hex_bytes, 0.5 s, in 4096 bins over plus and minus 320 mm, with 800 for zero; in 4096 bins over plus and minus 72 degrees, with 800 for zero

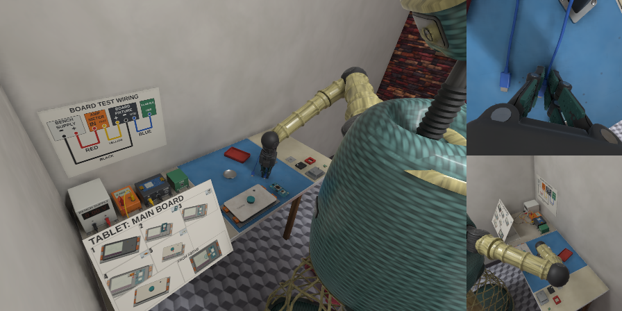R 213 831 992, 5 99 16, 95 0 -31, 12. Base. Camera 853, 3 59 81, 100 -4 0

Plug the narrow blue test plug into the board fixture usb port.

8098017D68017FF7F9FFD800800800
